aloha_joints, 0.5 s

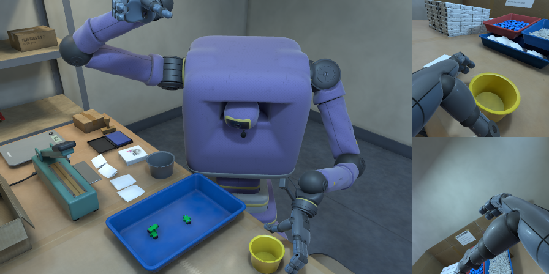R joints 136 57 -63 132 52 -99 147, 467 -246 576, 87 48 -12, 49 -87 12, 83, tips 17 -11 104, 26 92 107, 7 92 107. L joints 41 21 -38 104 19 -57 79, 611 67 42, 21 -69 -69, -96 -29 0, 83, tips 16 31 90, 26 -113 92, 7 -113 92. Torso joints 218. Camera 1204 -74 704, -86 -5 -50, -6 100 0
[0.708, 0.370, -0.659, 1.814, 0.337, -0.999, 1.371, 1.00, 0.016, 0.031, 0.090, 0.026, -0.113, 0.092, 0.007, -0.113, 0.092, 2.376, 0.998, -1.098, 2.301, 0.915, -1.735, 2.572, 1.00, 0.017, -0.011, 0.104, 0.026, 0.092, 0.107, 0.007, 0.092, 0.107, 0.218]

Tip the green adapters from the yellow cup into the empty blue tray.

[0.751, 0.537, -0.567, 2.013, 0.520, -1.144, 1.380, 1.00, 0.016, 0.031, 0.090, 0.026, -0.114, 0.092, 0.007, -0.113, 0.093, 2.376, 0.998, -1.098, 2.300, 0.915, -1.735, 2.572, 1.00, 0.017, -0.011, 0.104, 0.026, 0.092, 0.107, 0.007, 0.092, 0.107, 0.218]
